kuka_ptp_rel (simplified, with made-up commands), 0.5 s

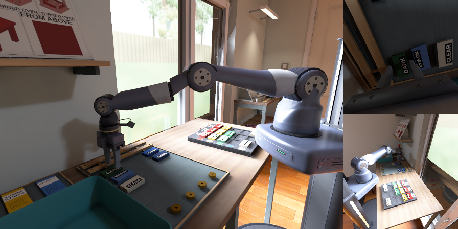R joints 5 90 11 0 79 131, 747 -65 50, 0 -1 -100, -69 73 0, 48. Torso joints 577. Base. Camera 603 598 395, -12 -96 -24, -99 13 -1

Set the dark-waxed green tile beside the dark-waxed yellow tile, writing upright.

PTP_REL {A1 -0.07, A2 1.11, A3 -0.85, A4 0.00, A5 -0.25, A6 0.08}
